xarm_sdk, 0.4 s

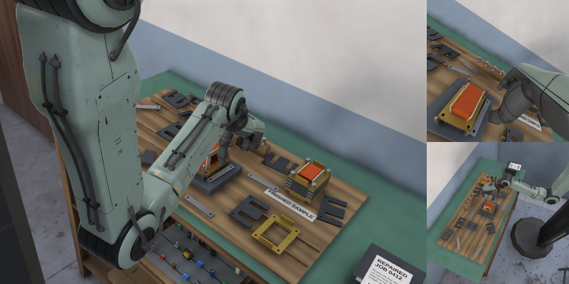R 565 68 101, 2 11 -99, 99 -11 1, 41, tips 20 15 149, 20 97 150, 8 52 87, -13 49 77. Base. Camera -173 -339 744, 68 44 -59, 59 -80 9
arm.set_servo_cartesian([565.2, 68.4, 101.5, 179.5, -6.6, 84.0])
arm.set_gripper_position(300)
arm.move_thumb(19.9, 14.8, 149.0)
arm.move_index(20.1, 97.1, 150.2)
arm.move_middle(7.8, 52.1, 87.4)
arm.move_ring(-13.4, 48.7, 77.4)
base.move(0.0, 0.0, 0.0)

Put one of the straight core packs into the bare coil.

arm.set_servo_cartesian([534.9, 70.8, 82.6, 180.0, -7.8, 82.7])
arm.set_gripper_position(381)
arm.move_thumb(19.5, 7.4, 148.9)
arm.move_index(19.6, 104.5, 150.1)
arm.move_middle(7.8, 52.0, 89.5)
arm.move_ring(-13.4, 48.2, 80.0)
